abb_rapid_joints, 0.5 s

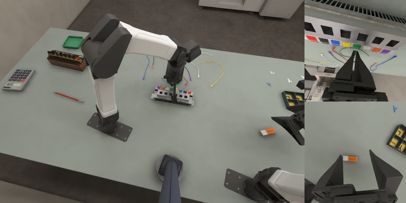R joints -25 -14 127 54 70 103, 342 -323 909, 33 22 -92, 79 -60 14, 75. L joints 35 10 112 40 108 43, 361 120 839, 41 9 -91, -20 98 1, 6. Camera -98 27 1430, 48 21 -86, 40 -92 0
T_ROB_R: MoveAbsJ [-24.9,-13.6,126.5,54.3,70.3,102.8], vmax, fine, tool0;
T_ROB_R: g_MoveTo 75.0;
T_ROB_L: MoveAbsJ [34.9,10.5,112.4,39.6,108.1,43.5], vmax, fine, tool0;
T_ROB_L: g_MoveTo 6.2;

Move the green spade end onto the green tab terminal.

T_ROB_L: MoveAbsJ [35.8,9.7,113.7,39.0,108.1,44.3], vmax, fine, tool0;
T_ROB_L: g_MoveTo 0.0;
